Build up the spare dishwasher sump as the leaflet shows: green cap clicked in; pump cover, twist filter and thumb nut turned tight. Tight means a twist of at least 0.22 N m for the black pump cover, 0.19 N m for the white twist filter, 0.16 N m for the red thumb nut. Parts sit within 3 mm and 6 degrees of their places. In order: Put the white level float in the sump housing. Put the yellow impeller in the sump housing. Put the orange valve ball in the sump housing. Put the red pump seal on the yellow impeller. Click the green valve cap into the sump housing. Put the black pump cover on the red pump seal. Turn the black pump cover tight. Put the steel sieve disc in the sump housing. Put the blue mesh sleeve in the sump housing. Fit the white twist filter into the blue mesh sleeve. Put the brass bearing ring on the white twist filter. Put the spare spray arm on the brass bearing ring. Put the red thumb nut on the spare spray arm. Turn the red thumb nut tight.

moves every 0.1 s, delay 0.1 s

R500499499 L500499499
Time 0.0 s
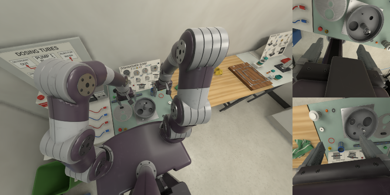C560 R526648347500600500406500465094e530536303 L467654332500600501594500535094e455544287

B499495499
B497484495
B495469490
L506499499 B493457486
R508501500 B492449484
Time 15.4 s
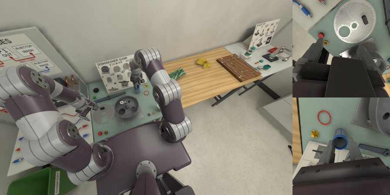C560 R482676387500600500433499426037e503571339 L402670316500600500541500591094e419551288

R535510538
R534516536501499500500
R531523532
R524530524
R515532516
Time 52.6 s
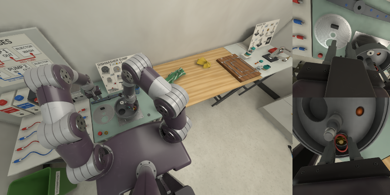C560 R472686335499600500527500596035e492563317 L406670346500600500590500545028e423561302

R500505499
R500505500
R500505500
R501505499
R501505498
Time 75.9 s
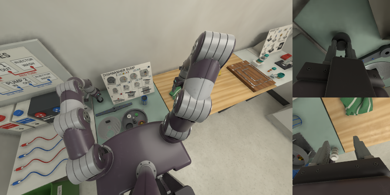C560 R559654357500600500598500519062e545544313 L391697363500600502590501457027e412595315

L539468484499504500500
L546475481499505499500
L549481480499506499500
L550485480499506499500
L550487480499506499500
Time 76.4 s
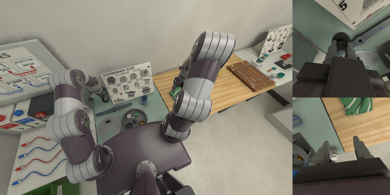C560 R559654357500600500598500519062e544544314 L412683354499600502586502449027e424574311

L550487480499506499500
L551486479499505499500
L551486479499505499500
L550487480499506499500
L550487480499506499500
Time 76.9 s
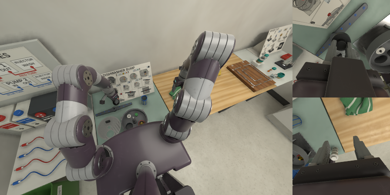C560 R559654357500600500598500519062e544544314 L439676345499600501581501441027e439563305

L550488481499506499500
L551488482499506499500
L552488483500506499500
L552489486500506499500
L554491488499506499500
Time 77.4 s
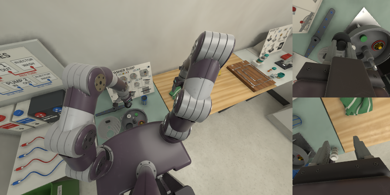C560 R559654357500600500598500519062e544544314 L465670336499600501574501433027e455556298

L554492492499506499500
L553493495500506499500
L551495498500506499500
L546496501500505499500
L534498501500504499500
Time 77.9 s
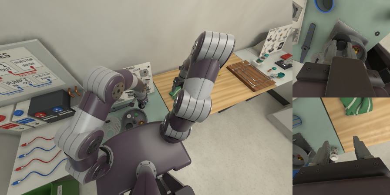C560 R559654357500600500598500519062e544544314 L493667333499600500566501425027e470556294

L521499501
L510499500500501499500
hold
L500499499
hold
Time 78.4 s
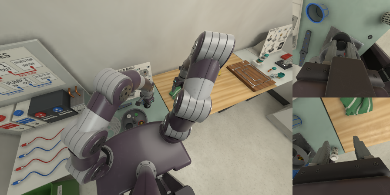C560 R559654357500600500598500519062e544544314 L500667334500600500564500423027e475559294

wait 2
B498501500
B496503500
B494504500
B493504500
B492505500
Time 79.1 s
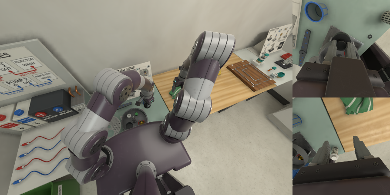C560 R559654357500600500598500519062e544544313 L500667334500600500564500423027e475559293

B492505500
B492505500
B492505500
B492506500
B492505500
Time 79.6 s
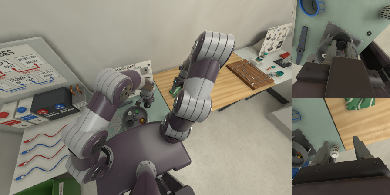C560 R559654357500600500598500519062e544544314 L501667334500600500564500423027e475559294

B493504500
B495503500
B497502500
B498501500
hold
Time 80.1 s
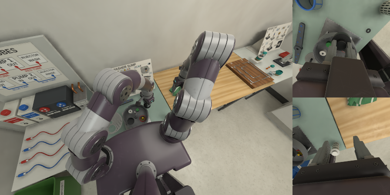C559 R559654357500600500598500519062e544544314 L501667334500600500564500423027e475559295

hold
hold
hold
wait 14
B495500500
B482500500
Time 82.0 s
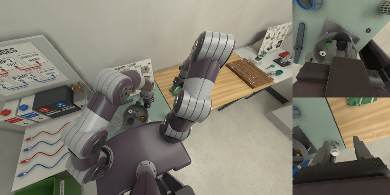C560 R559654357500600500598500519062e544544314 L501667334500600500564500423027e475559294

B466500500
B455500500
B452500500
B459500500
B472500500
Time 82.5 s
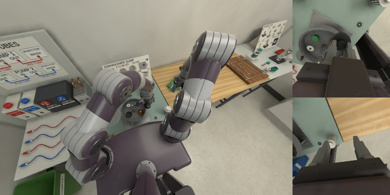C559 R559653356500600500598500519062e544543314 L501666334500600501564500423027e475558294

B488502500
B496512500
B498524500
B496532500
B495529500
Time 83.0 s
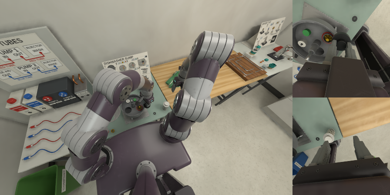C560 R557655356499600499598501519062e542544311 L499667333500600500564500423027e472559292

B497517500
hold
hold
hold
hold
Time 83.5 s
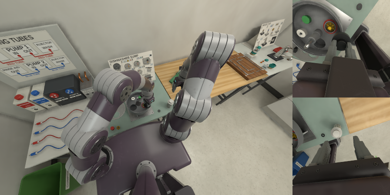C559 R559654357500600500598500519062e545544315 L501667335500600500564500423027e476559295

hold
hold
hold
hold
hold
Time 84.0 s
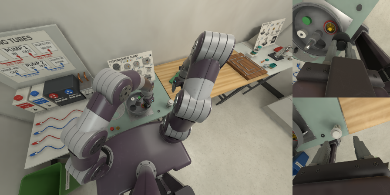C559 R559653357500600500598500519062e545544314 L501667334500600500564500423027e476559295

hold
R504498495500502500500 L497495500
R511498492500505500500 L494494503
R521498488500509500500 L490507511
R528499486500511499500 L487524518501501500500
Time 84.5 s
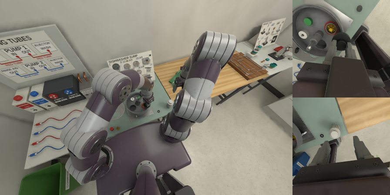C560 R561654356499600500599501516062e545544313 L500666335500600500564500423027e474558294

R525499488500509499500 L487533518
R517499491500506499500 L488533515501501500500
R508498495500503499500 L492526508
L496518502
L499508499
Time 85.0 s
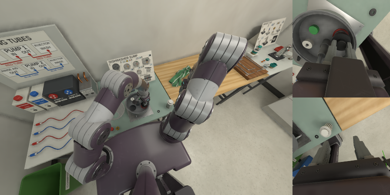C560 R572653351500600500600500502062e549543310 L494680343500600500563500422027e473569303

L499502499
hold
hold
L500499499
R499499498
hold
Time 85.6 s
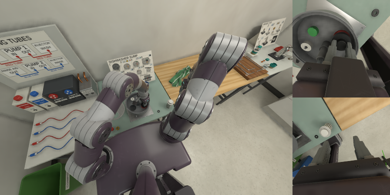C560 R572653351500600500600500502062e550543311 L494683343500600501563501423027e474571304

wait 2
L500500498
L499502499
L499504499
L499505499501500500500
L500505499
